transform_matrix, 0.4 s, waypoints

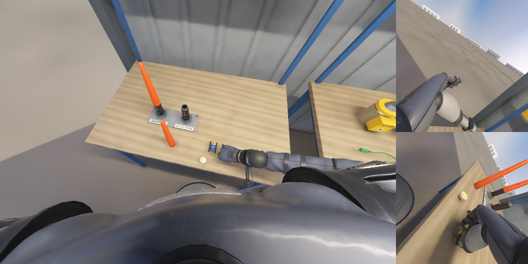R 302 -179 18, 27 -10 -96, 35 94 0, 10, tips 15 29 124, 15 65 125, 6 44 73, -10 40 64, -21 39 58. L 423 455 610, 93 -15 -34, -17 -98 -3, 96, tips 15 12 123, 21 -106 124, 4 -106 125, -13 -107 122, -28 -104 102. Base. Head -8 64. Camera 112 -8 747, 44 -6 -90, -14 -99 0
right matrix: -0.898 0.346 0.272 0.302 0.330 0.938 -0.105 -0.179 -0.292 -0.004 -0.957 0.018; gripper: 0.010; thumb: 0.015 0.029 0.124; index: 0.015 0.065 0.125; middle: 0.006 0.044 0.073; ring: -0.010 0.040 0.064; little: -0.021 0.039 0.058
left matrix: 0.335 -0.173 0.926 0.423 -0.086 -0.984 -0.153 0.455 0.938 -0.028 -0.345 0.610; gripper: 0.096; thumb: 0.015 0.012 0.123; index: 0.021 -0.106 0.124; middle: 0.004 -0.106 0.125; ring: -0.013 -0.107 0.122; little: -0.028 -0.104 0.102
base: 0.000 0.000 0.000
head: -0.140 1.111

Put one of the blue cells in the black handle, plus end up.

right matrix: -0.898 0.346 0.272 0.302 0.330 0.938 -0.105 -0.179 -0.292 -0.004 -0.956 0.024; gripper: 0.000; thumb: 0.016 0.046 0.119; index: 0.018 0.048 0.120; middle: 0.007 0.044 0.069; ring: -0.009 0.040 0.060; little: -0.020 0.039 0.055
